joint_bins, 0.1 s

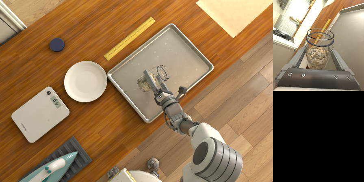R joints -11 48 17 123 127 54 55, 421 385 109, 25 90 -35, 48 -43 -76, 75. Torso joints 384. Camera 192 212 1062, 14 17 -98, 77 -64 0

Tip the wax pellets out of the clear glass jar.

126 129 128 127 137 125 127 207 128
